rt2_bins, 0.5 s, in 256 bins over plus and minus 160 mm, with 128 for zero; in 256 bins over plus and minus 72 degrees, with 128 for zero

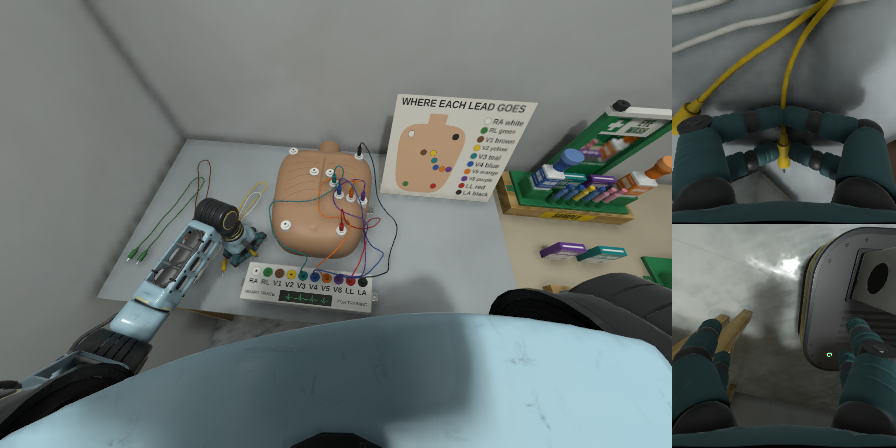R -52 -291 510, -5 0 -100, -5 100 0, 112, tips 19 -66 131, 19 66 131, -19 66 131, -19 -66 131. L 417 209 770, 1 0 -100, 69 -73 1, 0, tips 19 4 107, 19 -6 107, -19 -11 106, -19 11 106. Base. Head -9 62. Camera 113 -11 1440, 46 -8 -88, -16 -99 0

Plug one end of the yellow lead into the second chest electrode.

0 128 128 128 128 128 128 0 128 128 128 128 128 128 128 128 128 128 128 128 135 127 151 129 127 127 254 128 128 128 128 128 128 128 128 128 128 128 128 128 128 128 128 128
